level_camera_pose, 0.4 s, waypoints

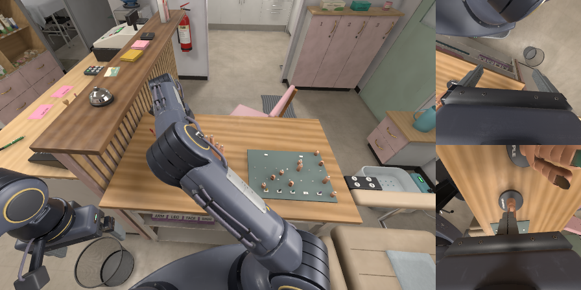R -104 530 498, 27 96 -2, 8 0 100, 1. L -273 447 103, 0 100 0, -96 0 -27, 110. Camera 738, 0 76 65, 100 0 0
R474633374527596498508500600001 L432612276500600500404500473110

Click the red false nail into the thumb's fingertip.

R475637375538593498507500600000
